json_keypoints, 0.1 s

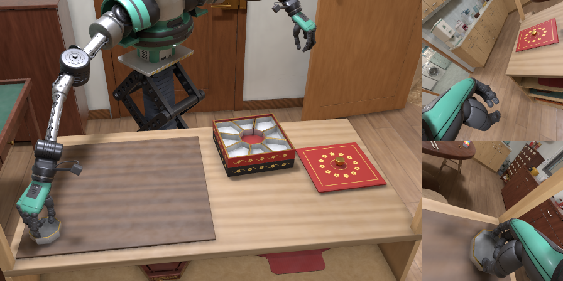R 348 -849 34, 1 -1 -100, 30 -95 1, 24, tips 16 19 124, 20 80 127, 5 35 108, -10 40 66, -21 39 59. L 508 310 220, 0 1 -100, -100 0 0, 13, tips 15 -33 124, 24 -60 125, 7 -61 125, -10 -40 66, -22 -39 60. Base. Camera 1262 -1233 965, -51 63 -59, 78 62 0
{"right": {"points": [347.0, -847.9, 153.9, 341.3, -828.3, 33.6, 354.8, -870.4, 34.3], "thumb": [15.9, 18.6, 123.5], "index": [19.9, 80.0, 127.1], "middle": [5.3, 35.5, 107.9], "ring": [-9.8, 40.3, 66.1], "little": [-20.9, 39.4, 59.4]}, "left": {"points": [507.1, 308.9, 340.4, 491.3, 310.0, 220.3, 523.9, 309.9, 220.4], "thumb": [15.0, -33.2, 124.0], "index": [23.7, -60.3, 125.0], "middle": [6.5, -61.3, 125.0], "ring": [-9.7, -40.0, 66.0], "little": [-21.5, -38.9, 59.9]}, "base": [0.0, 0.0, 0.000]}

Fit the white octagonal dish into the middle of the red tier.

{"right": {"points": [347.0, -848.0, 152.9, 336.9, -814.5, 32.3, 359.4, -884.8, 33.5], "thumb": [14.9, -3.4, 122.6], "index": [20.7, 98.3, 125.1], "middle": [5.3, 34.5, 102.5], "ring": [-9.9, 40.5, 66.1], "little": [-21.4, 39.4, 58.7]}, "left": {"points": [507.1, 308.6, 340.4, 491.3, 309.7, 220.4, 523.8, 309.6, 220.5], "thumb": [15.2, -33.4, 123.7], "index": [23.7, -60.2, 125.0], "ring": [-9.7, -40.0, 65.7], "little": [-20.6, -39.0, 59.9]}, "base": [0.0, 0.1, 0.000]}
